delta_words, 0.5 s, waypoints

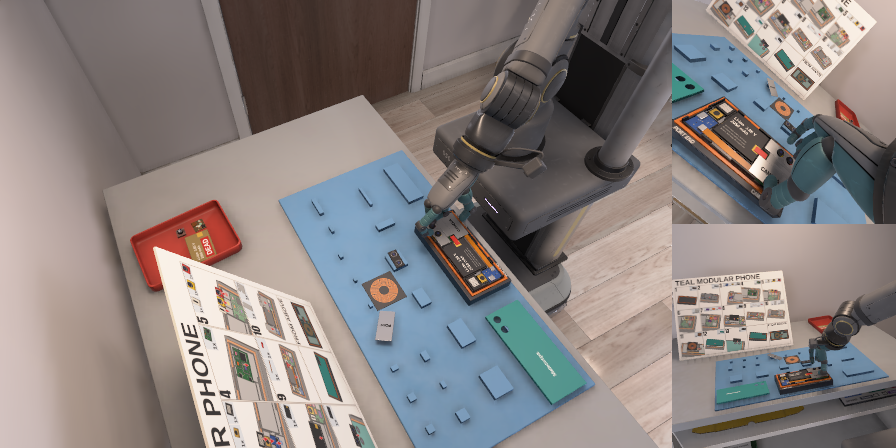R 149 628 441, 9 99 -12, -89 3 -45, 33, tips 14 8 93, 13 69 92, 6 37 55. Base. Camera 1490, -3 81 59, 100 4 0

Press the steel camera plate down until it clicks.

R left 22 down 7 near 11 tipaway 1 cw 1 tipleft 2 open 1t499500499i500501501m500500506 B500500500
